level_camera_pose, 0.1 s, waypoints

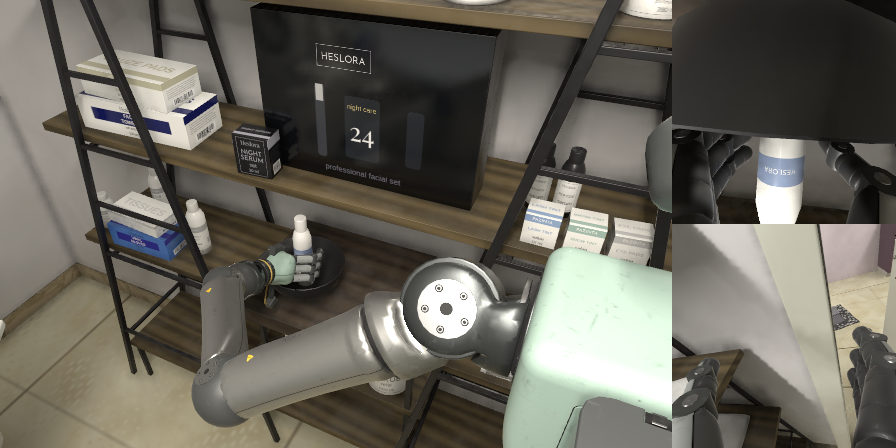R 909 500 528, 19 25 95, 93 26 -25, 126, tips 0 -75 145, 23 74 147, 0 74 147, -23 74 147. L -111 837 953, 49 40 78, -85 0 53, 66, tips 0 44 145, 23 -40 146, 0 -40 146, -23 -40 146. Camera 929, -2 62 79, 100 4 0
R727625382519525595593526475126t500500500i500500500m500500500r500500500 L472709488549540578415500553066t500500500i500500500m500500500r500500500

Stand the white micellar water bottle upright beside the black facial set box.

L472709488549540577416500554058t500495500i500505500m500505500r500505500
